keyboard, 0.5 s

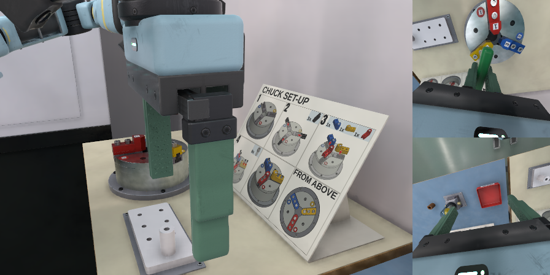R -22 113 217, 0 100 0, -36 0 93, 110. L -118 157 841, 1 100 -1, 2 1 100, 17. Base. Camera 413, -1 31 95, 100 2 0

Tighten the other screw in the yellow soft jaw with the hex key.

L> r5 k1 q49 x17
